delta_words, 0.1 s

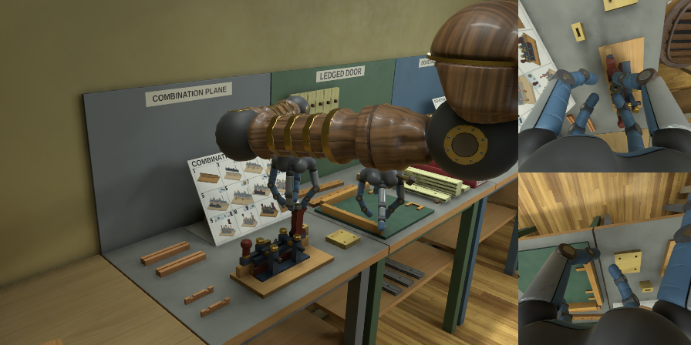R 388 614 1360, 0 100 0, -98 0 18, 30, tips 0 -25 179, 147 0 157, 0 25 179, -146 0 157. L 108 554 1308, 0 100 0, 97 0 -25, 43, tips 0 33 180, 31 0 179, 0 -30 179, -32 2 179. Base. Camera 728, 0 33 94, 100 -1 0

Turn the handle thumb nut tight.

R right 0 close 1t500500500i501500499m500500500r500500500 L left 7 down 1 near 26 tipaway 0 close 2t500497499i500501499m500500500r503497499 B500500500
